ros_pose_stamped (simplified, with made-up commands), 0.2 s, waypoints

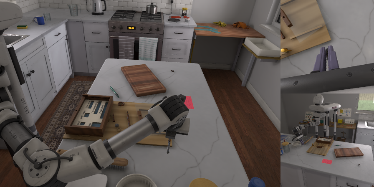R 794 276 1041, -11 50 -86, 97 24 2, 7. Base. Camera 924 -284 1570, -36 76 -54, 90 44 3
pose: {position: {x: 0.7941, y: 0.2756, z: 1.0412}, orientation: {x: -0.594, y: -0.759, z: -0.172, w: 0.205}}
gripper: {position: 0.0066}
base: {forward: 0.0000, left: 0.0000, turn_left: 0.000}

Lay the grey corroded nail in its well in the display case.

pose: {position: {x: 0.7316, y: 0.2892, z: 1.0412}, orientation: {x: -0.607, y: -0.751, z: -0.168, w: 0.198}}
gripper: {position: 0.0000}
base: {forward: 0.0006, left: -0.0004, turn_left: 0.000}
